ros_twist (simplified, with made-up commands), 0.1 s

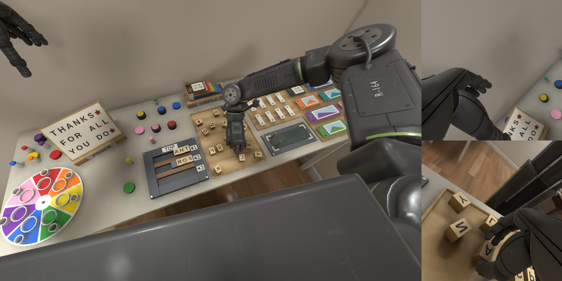R 374 -173 31, 0 0 -100, -99 14 0, 32, tips 12 17 104, 20 62 106, 5 61 105, -8 34 55, -18 33 50. L 482 260 393, 0 0 -100, -100 0 0, 81, tips 13 10 103, 18 -89 104, 3 -90 105, -11 -90 102, -24 -88 86. Base. Head -13 61. Camera 117 -13 590, 47 -10 -88, -22 -98 0

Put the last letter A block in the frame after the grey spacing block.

right_twist: {linear: {x: 0.000, y: 0.006, z: -0.007}, angular: {x: 0.00, y: 0.00, z: 0.00}}
right_gripper: {position: 0.028}
right_thumb: {thumb_x: 0.009, thumb_y: 0.032, thumb_z: 0.010}
right_index: {index_x: 0.000, index_y: -0.051, index_z: 0.000}
right_middle: {middle_x: 0.000, middle_y: -0.037, middle_z: 0.001}
right_ring: {ring_x: 0.000, ring_y: 0.000, ring_z: 0.000}
right_little: {little_x: 0.000, little_y: 0.000, little_z: 0.000}
left_twist: {linear: {x: 0.000, y: 0.000, z: 0.000}, angular: {x: 0.00, y: 0.00, z: 0.00}}
left_gripper: {position: 0.081}
left_thumb: {thumb_x: 0.000, thumb_y: 0.000, thumb_z: 0.000}
left_index: {index_x: 0.000, index_y: 0.000, index_z: 0.000}
left_middle: {middle_x: 0.000, middle_y: 0.000, middle_z: 0.000}
left_ring: {ring_x: 0.000, ring_y: 0.000, ring_z: 0.000}
left_little: {little_x: 0.000, little_y: 0.000, little_z: 0.000}
cmd_vel: {linear: {x: 0.000, y: 0.000}, angular: {z: 0.00}}
head: {pan: 0.00, tilt: 0.00}
